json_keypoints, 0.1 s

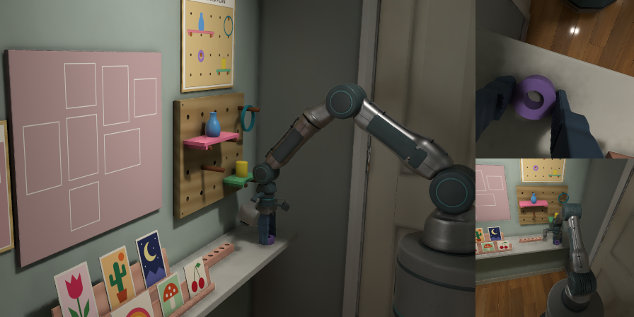R 633 107 14, 0 0 -100, -25 97 0, 52. Base. Camera -457 1544 665, 63 -75 -19, -76 -65 2
{"arm": {"points": [633.0, 106.7, 134.5, 641.5, 71.7, 14.5, 623.8, 141.4, 14.5]}, "base": [0.0, 0.0, 0.000]}

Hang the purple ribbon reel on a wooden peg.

{"arm": {"points": [632.6, 107.1, 136.0, 640.0, 76.0, 16.0, 624.3, 137.9, 16.0]}}
